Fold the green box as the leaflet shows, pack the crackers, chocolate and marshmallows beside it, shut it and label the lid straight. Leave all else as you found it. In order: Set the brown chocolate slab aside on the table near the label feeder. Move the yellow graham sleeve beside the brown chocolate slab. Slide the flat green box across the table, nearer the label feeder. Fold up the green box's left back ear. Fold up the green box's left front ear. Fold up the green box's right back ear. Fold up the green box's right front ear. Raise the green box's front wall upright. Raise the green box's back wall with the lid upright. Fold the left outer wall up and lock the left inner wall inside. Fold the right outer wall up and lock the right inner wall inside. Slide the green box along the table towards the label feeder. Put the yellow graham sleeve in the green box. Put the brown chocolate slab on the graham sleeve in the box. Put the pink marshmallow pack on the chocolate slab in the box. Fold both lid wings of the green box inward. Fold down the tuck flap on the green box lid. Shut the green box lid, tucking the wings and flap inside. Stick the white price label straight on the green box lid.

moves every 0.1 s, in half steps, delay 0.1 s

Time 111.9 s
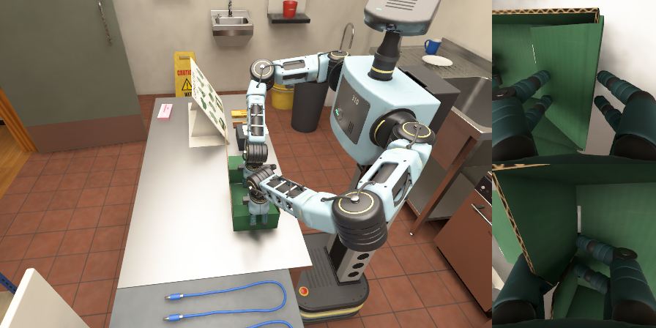C541 R508704457490593535508536407000t519494630i519509629m481506625r481492626e520613503 L514693405497596526512526404056t519535631i519464631m481463632r481536631e559609336

L501506499492500500500t500495500m500500499r500495500
L501512499484500498500
L501518496477500497500t500495500r500495500
L500520497475500497500t500500499r500495499
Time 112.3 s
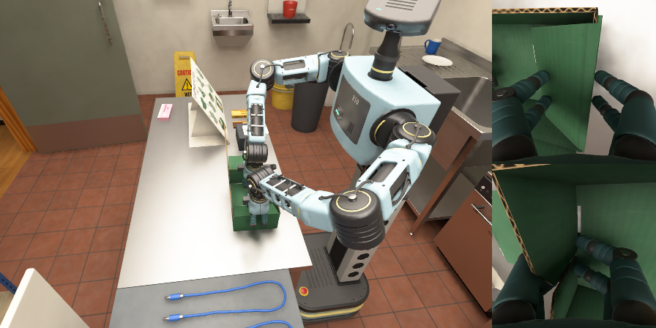C541 R508704457490593535508536407000t519494630i519509629m481506625r481492626e520613503 L514694404498598520512520403052t519531632i519463631m481462631r481532631e557609338

L501520499475500497500r500495500
L500520500475500497500r500495500
L501518499475500497500t500501500r500495500e466498539
L501518499475500497500r500495500e466496542
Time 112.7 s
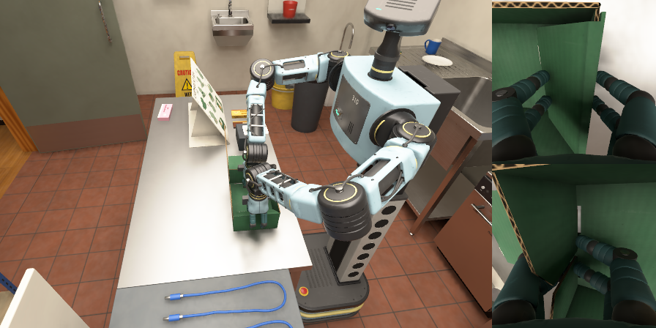C541 R508704457490593535508536407000t519494630i519509629m481506625r481492626e520613503 L514698404500600506512506401053t519532631i519463631m481462631r481526631e552609343

L501518496475500497500t500495500i500509500m500509500r500493499
L503516494476500498500t500494499i500510499m500510500r500493498
L503514492489500500500t500494499i500510499m500510499r500493498
L503508489501500501500t500494499i500508499m500508499r500493498
